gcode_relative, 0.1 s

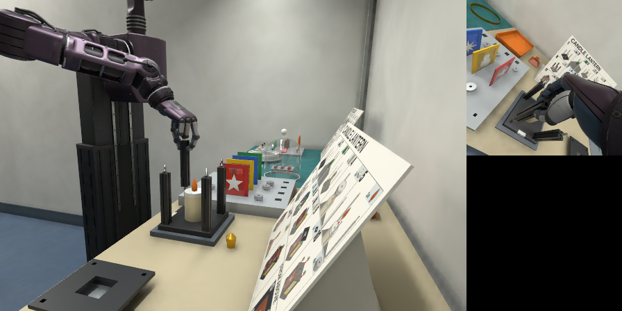R 432 -196 161, 2 2 -100, 97 22 2, 13, tips 12 25 104, 20 50 106, 6 51 106, -8 36 47, -18 35 42. Base. Camera 920 -757 287, -51 83 -20, 85 53 2

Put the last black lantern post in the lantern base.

G91 G1 X0.1 Y0.5 Z-12.3 A0.0 B0.0 C0.0 S0.5
